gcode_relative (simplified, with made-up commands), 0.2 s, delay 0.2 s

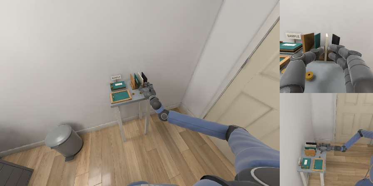R 853 -151 68, 98 19 0, 19 -98 0, 16, tips 0 -20 176, 15 18 178, -15 18 178. Base. Camera 139 -17 588, 75 -10 -65, -13 -99 0

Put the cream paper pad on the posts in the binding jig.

G91 G1 X13.9 Y2.6 Z-3.8 A0.0 B0.0 C0.0 S16.3
